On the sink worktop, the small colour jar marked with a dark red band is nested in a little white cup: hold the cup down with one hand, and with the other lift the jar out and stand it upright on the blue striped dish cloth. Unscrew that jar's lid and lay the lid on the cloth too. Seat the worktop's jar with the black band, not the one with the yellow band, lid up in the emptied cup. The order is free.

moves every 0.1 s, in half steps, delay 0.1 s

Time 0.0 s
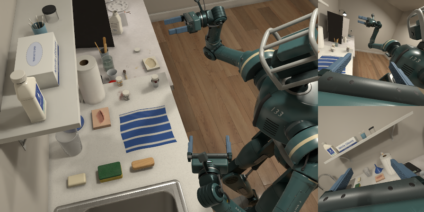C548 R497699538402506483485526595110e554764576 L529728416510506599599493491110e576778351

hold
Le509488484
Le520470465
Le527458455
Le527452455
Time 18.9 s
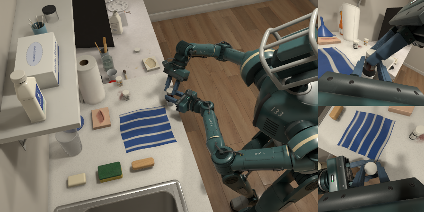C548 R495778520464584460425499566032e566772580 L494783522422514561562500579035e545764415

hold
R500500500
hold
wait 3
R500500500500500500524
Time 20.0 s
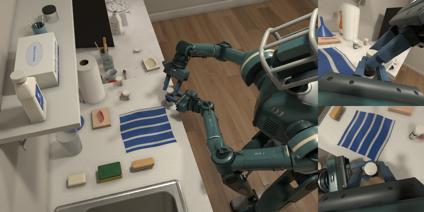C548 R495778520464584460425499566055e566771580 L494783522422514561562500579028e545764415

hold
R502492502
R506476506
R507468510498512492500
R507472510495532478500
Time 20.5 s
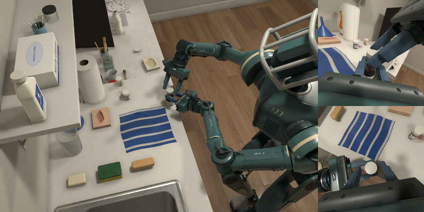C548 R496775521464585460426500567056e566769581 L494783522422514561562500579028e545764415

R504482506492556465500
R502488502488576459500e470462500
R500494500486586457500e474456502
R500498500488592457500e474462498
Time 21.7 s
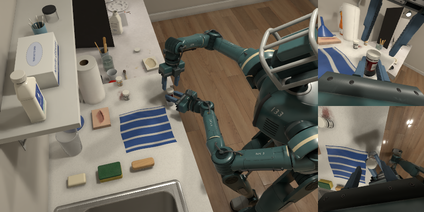C548 R497771521489599487588516545056e549749577 L494783522422514561562500579028e545764415

R500498500509592482500e479464487
R498498500511576485500e481466487
R498500500509552490500e485472489
R500500500504524496500
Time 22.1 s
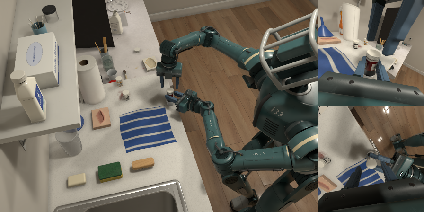C548 R496770521499600499597501475056e544741574 L494783522422514561562500579028e545764415

L502502500
hold
hold
R500514498
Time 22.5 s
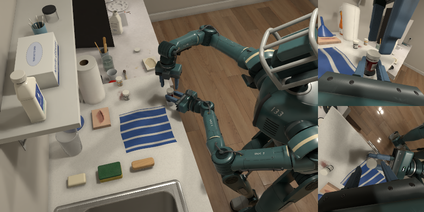C548 R496770521500600500595500469056e544740574 L494783522422514561562500579028e545764415

R500528496
R500532498
R502526498
R502514498
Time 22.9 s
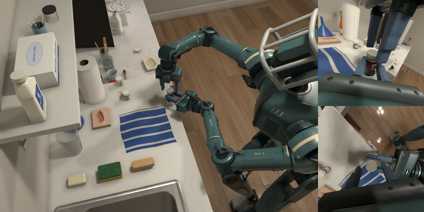C548 R496775520500600500595500470056e544742574 L494783522422514561562500579028e545764415

hold
hold
R500500502500500500460
R500500502500500500460
R500500500500500500460
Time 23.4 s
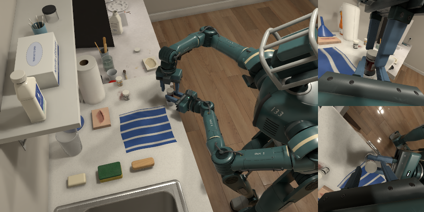C548 R496776520500600500595500470052e545742575 L494783522422514561562500579028e545764415

R500500500500500500460
R500500500500500500466
hold
R500500500500496500500
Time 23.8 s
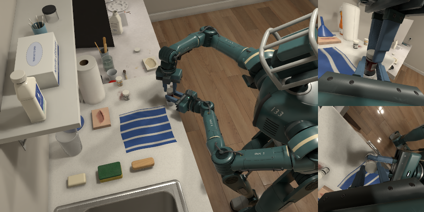C548 R496776520500600500595500470033e545742575 L494783522422514561562500579028e545764415

R500500500500482500500
R500498500500464500500
R500498500500442500500
R500498500500422500500
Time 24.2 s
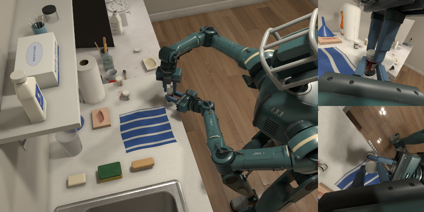C548 R496776520500600500598500481032e545742575 L494783522421514560561500580028e545764415

R500498500500404498500
R500498498500392498500
R500498498498388500500
R500498500498390498500
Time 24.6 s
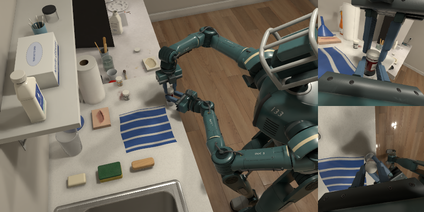C548 R496776520500600500583500555032e545743574 L494783522422514561562500579028e545764415

R500498500500390498500e498492500
R500498500500388498500
R502496500498388498500
R500496500498388498500
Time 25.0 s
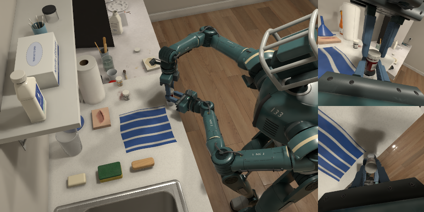C548 R496776520499600500516500599032e545742575 L494783522422514561562499579028e545764414

R500498500500390498500
R500498500500388498500
R500498502500388498500
R500498502500388500500
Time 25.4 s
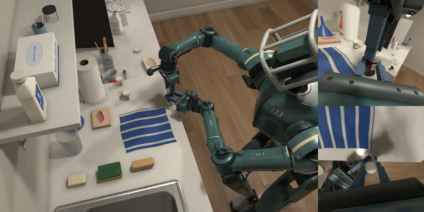C548 R496776520500600500438500578032e544743574 L494783522422514561562499579028e545764415

R500498500500390500500
R500498500500388498500e498494498
R500498500500388498500
R500498502500388500500
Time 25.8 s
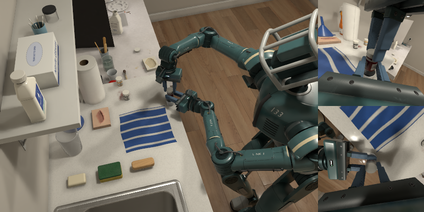C548 R496776520500600499400500507032e544742574 L494783522422514561562499579028e545764415

R500498502500388500500
R500496502500390500500
R500496500502390500500
R500496500502390500500
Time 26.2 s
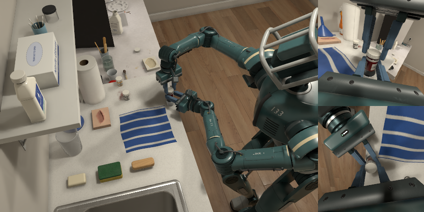C548 R496776520500600499421499438032e545743575 L494783522422514561562500579028e545764415

R500498500500388498500
R500498500500388498500
R500496500500388500500e498492500
R500498500500392500500
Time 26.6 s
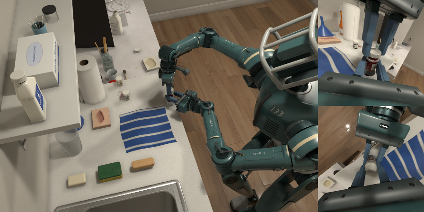C548 R496775520500600500492500400032e544743574 L494784522422514561562500579028e545764415

R500498500500408500500
R500500500500426500500
R500496500500458500500
R500494500
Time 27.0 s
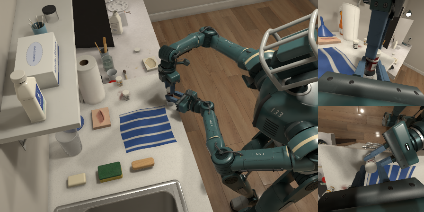C548 R496775520500600500560500420032e544743574 L494783522422514561562500579028e545764415

R500494500
hold
hold
hold
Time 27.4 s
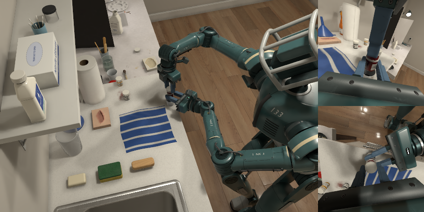C548 R496774520500600500562500421032e544742574 L494783522422514561562500579028e545764415

R496482498
R490466491500504500500e485482487
R468474468500524500500e468474470 Le502500500
R445496447500552500500e453470451 Le502504500
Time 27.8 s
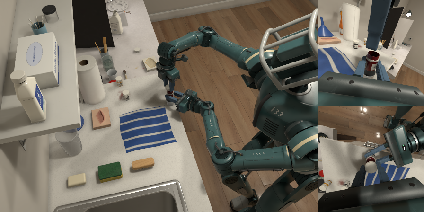C548 R493769517500600500556500417032e540739571 L494783522422514561562500579028e545764415

R430512434500578500500e444480437 Le498496502
R426520432500596502500
R437544442502602502500
R455570455502602502500
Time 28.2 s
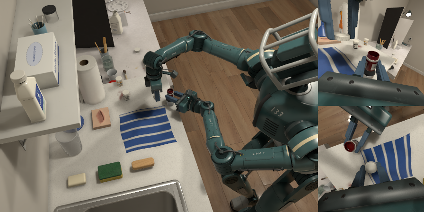C548 R480772505500600500503500400032e531737560 L494783522422514561562500579028e545763415

R473584474500604502500
R490588491500602502500
R500578500500588502500
R502562500500568502500
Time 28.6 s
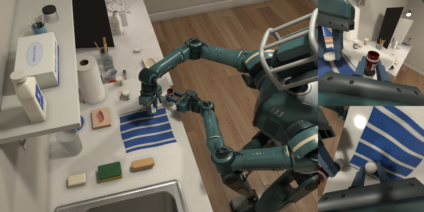C548 R475791500500600500429500429032e527745554 L494783522422514561562500579028e545763415

R502542502500538500500
R502528502500514500500
R500516500
R500510500
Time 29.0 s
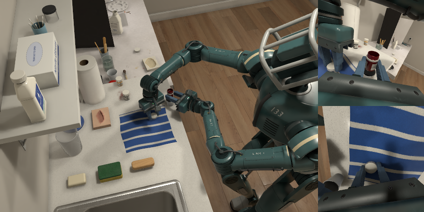C548 R475798501500600500418500443032e528747555 L494783522422514561562500579028e545763415

R500504500
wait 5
R500498500
hold
hold
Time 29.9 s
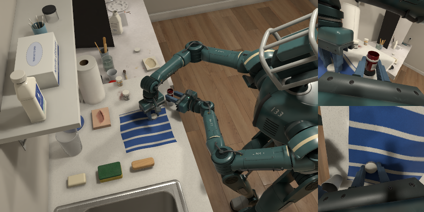C548 R475799501500600500418500443032e528748555 L494783522422514561562500579028e545763415

hold
R500500500500500500526
hold
hold
hold
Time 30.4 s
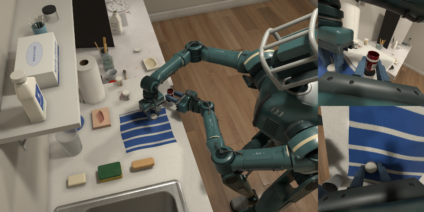C548 R475799501500600500418500443041e528748555 L494783522422514561562500579028e545763415

hold
hold
R500484500
R500454500
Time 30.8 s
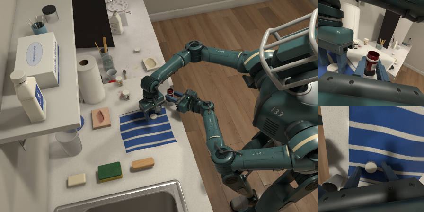C548 R475799501500600500418500443058e528748555 L494783522422514561562500579028e545763415

R506426504496512504500
R517412515487532509500
R530412530475552515500
R543422545461570518500
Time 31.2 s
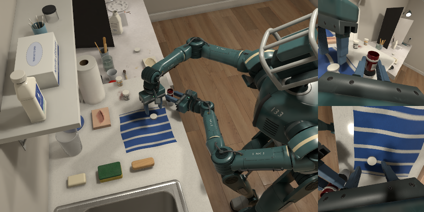C548 R477785502496600496412495452058e530743558 L494783522422514561562500579028e545763415

R551432551451580515500
R555436553445582511500
R555450553450580503500
R555480553457576489500
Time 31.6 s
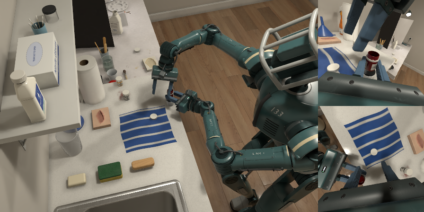C548 R489767514472591468404477519058e558740584 L494783522422514561562500579028e545763415

R549504549465570482500
R542516541475556479500
R525524523485536483500
R504528504
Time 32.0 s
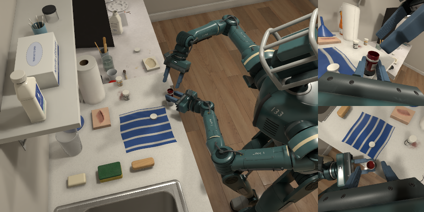C548 R498768523466586462421495561058e574738590 L494783522422514561562500579028e545763415

R492530492498504498500
R489530487
R489528487
R489526487
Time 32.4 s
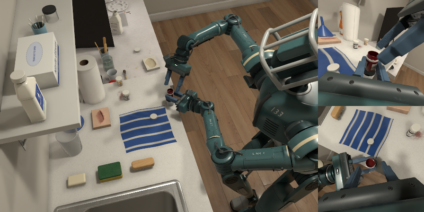C548 R498774522466586462425500567058e575738590 L494783522422514561562500579028e545763415

R491520489
R494516492
R496512496
hold
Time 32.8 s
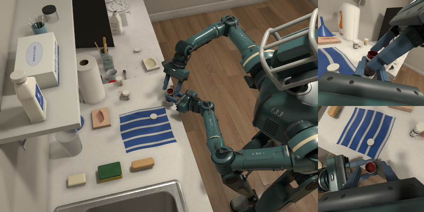C548 R496779520466586462425500566058e572740589 L494783522422514561562500579028e545763415

R500500500
hold
hold
R500500500500500500460
R500500500500500500460
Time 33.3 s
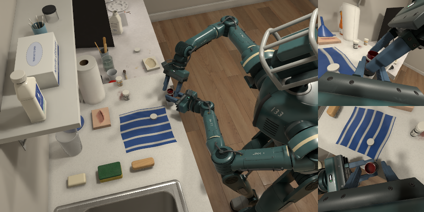C548 R496779520466586462425500566058e572740589 L494783522422514561562500579028e545763415

R500500500500500500460
R500500500500500500460
R500500500500500500462
hold
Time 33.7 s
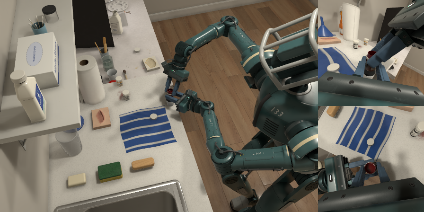C548 R496779520466586462425500566029e572740589 L494783522422514561562500579028e545763415

hold
hold
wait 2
L500500500500500500534
hold
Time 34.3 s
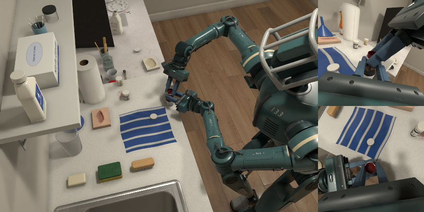C548 R496779520466586462425500566028e572740589 L494783522422514561562500579032e545763415

hold
hold
hold
hold
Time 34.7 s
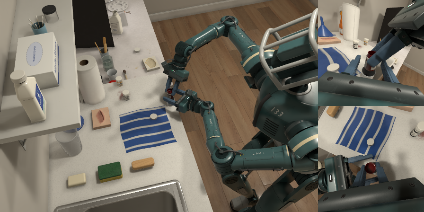C548 R496779520466586462425500567028e572740589 L494783522422514561562500579062e545763415

R490498505 L511498491
R473496518 L529494478
R451498509 L544492465
R435504482e437512478 L553492457498500498500
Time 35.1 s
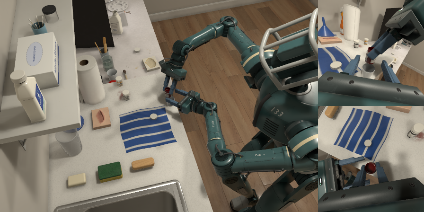C548 R492779522466586462425500567028e571740589 L498782519422514561562500579062e545763412

R424508457e418514463 L557494455496498494500
R419508443e413518453 L557496455494498492500
R418510437e413518445 L552498459493500490500
R418510435e416516437 L546500465493500490500
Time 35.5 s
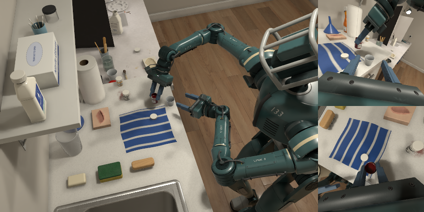C548 R475780513467586462425501566028e554743581 L510781509423520560562500579062e544763403

R424512437e424508435 L538500470492500492500
R429516444e438512438 L529500476494500494500
R446526459500500502500e455510451 L519498485496500496500
R471542478e479514475
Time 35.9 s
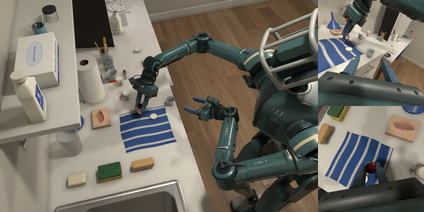C548 R458784499467586462425500566028e536746566 L518781503424527559562500579062e543760397

R488546491
R498536498
R500522500
R500510502
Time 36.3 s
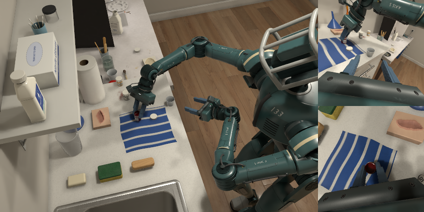C548 R457792498466586462425500566028e535749564 L518781503424528559562500579062e543760397

hold
hold
hold
R500500500500500500530
hold
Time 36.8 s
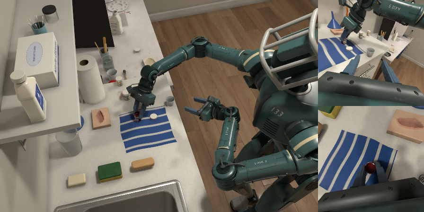C548 R456792498466586462425500566028e535749564 L518781503424528559562500579062e543760397

hold
hold
hold
hold
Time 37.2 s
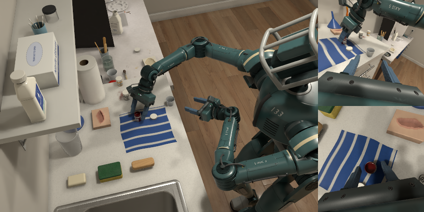C548 R456793498466586462425500566058e535749564 L518781503424528559562500579062e543760397

R502488502
R508464506
R507444522500504500500
R500438542500512500500
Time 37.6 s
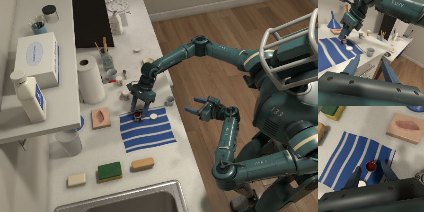C548 R457787499466586462425500566058e536748565 L518781503424528559562500579062e543760397

R488452563500522502500
R477478581500532504500
R471498588498536504500
R469506590498536502500
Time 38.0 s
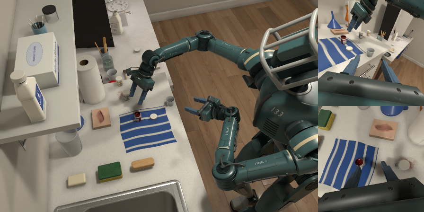C548 R454779514458585469439499579058e540745570 L518781503424527559562500579062e543760397

R471506584498534502500
R474504575498530502500
R478504563500526502500
R483502549500520502500
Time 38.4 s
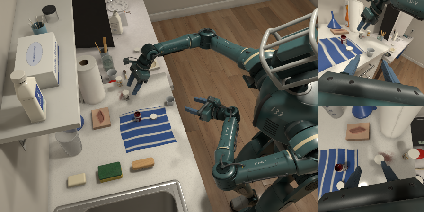C548 R449780531451584478460500591058e544745574 L518781503424528559562500579062e543760397

R490502533500514502500
R495500514
hold
hold
